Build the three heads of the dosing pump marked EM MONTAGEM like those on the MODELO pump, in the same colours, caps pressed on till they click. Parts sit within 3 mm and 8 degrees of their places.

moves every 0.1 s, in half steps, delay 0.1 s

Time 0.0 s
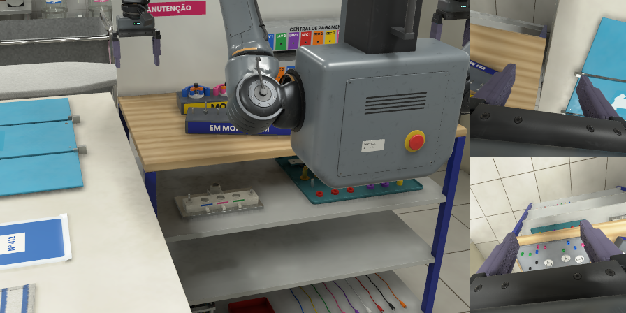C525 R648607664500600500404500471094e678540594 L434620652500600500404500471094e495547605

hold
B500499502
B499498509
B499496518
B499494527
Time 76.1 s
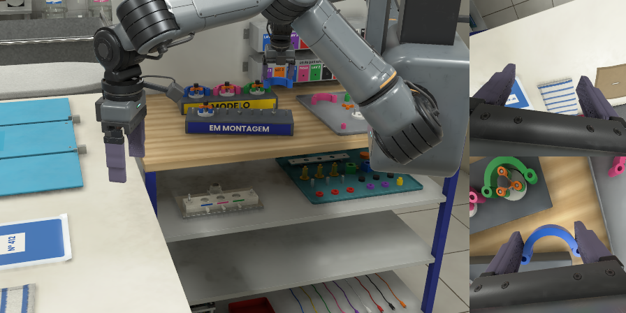C525 R533663756499597524600499507078e595570712 L452620494500600500483500401094e521547528

R401500451500504502500
R403500451500504500500
R401500453500506500500
R401500453
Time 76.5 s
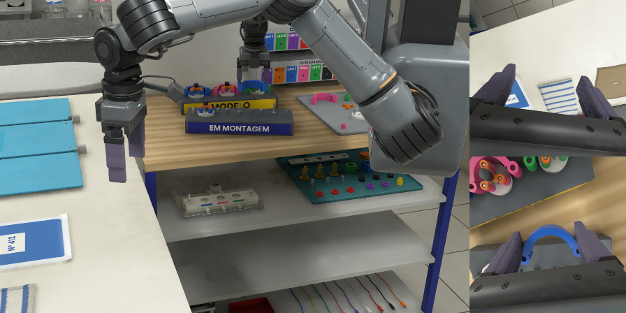C525 R511663746500597525600499503078e574568707 L452620494500600500483500401094e521547528

R403498453499504502500
R406498454499506502500
R404500455500504500500
R417500459500502500500
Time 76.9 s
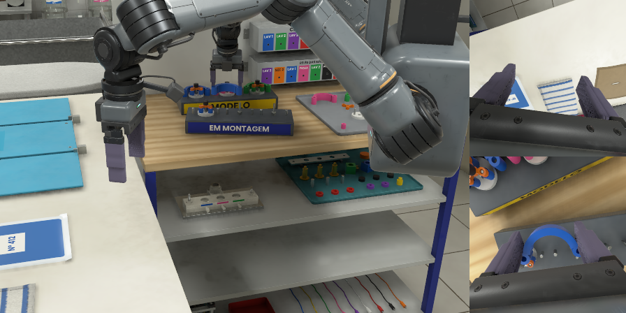C525 R489663736500597524600500499078e554570696 L452620494500600500483500401094e521547528

R441500470
R467500484
hold
hold
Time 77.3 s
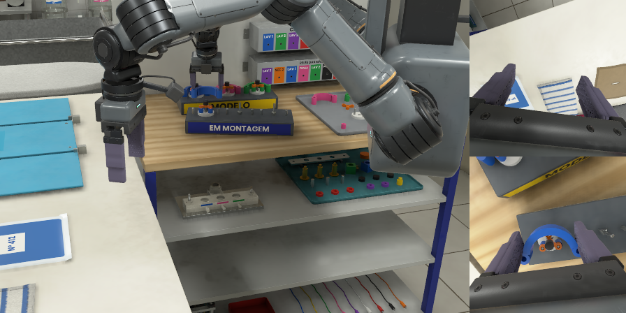C525 R478663730500597524600500499078e546572691 L452620494500600500483500401094e521547528

hold
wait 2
R500498502
hold
hold
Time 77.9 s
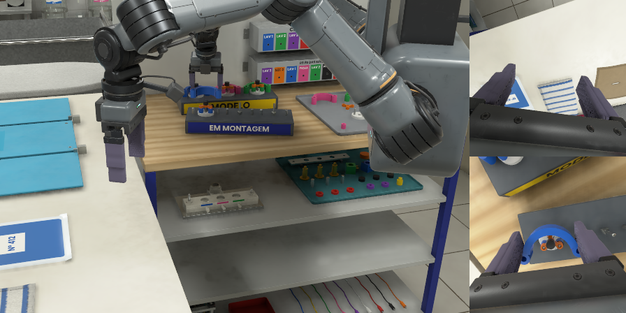C525 R478663730500597524600500499078e547572691 L452620494500600500483500401094e521547528

hold
R500516500502502500500
R500532500
R501540498
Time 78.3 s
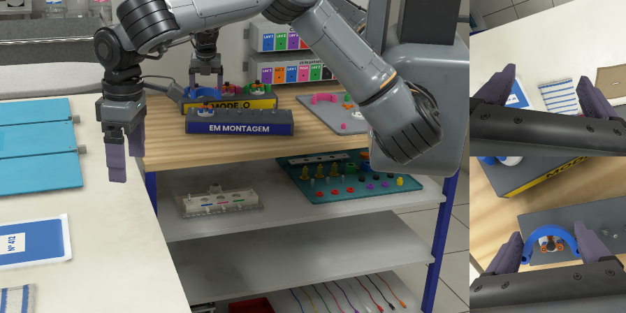C525 R478667730501597525600500498078e546574691 L452620494500600500483500401094e521547528

R500540500
R500532502
R500526500
R500522500
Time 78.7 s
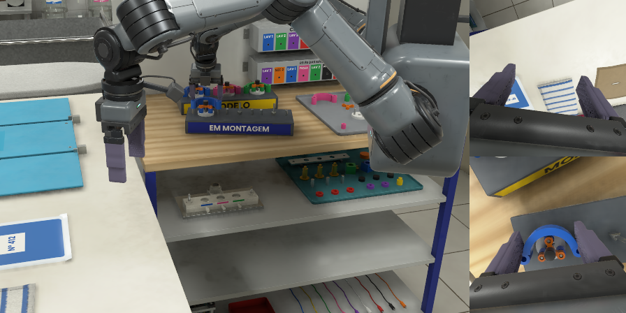C525 R478674730501597525600500498078e545577692 L452620494500600500483500401094e521547528

R502524500500500500510
R502516500500500500509
hold
hold
